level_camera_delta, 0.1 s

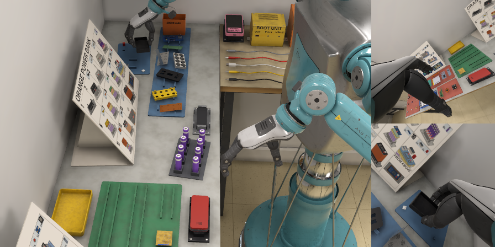R -154 1078 1629, -1 100 -4, -98 -2 -18, 41, tips 15 16 124, 21 73 125, 4 73 125. L 150 817 770, 0 100 0, 99 0 16, 96, tips 15 12 123, 21 -106 124, 4 -106 125. Base. Camera 1997, 1 67 74, 100 -1 0

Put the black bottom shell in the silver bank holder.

R530487454500503500486t504540487i499474492m500485495 L500500500500500500500 B500500500
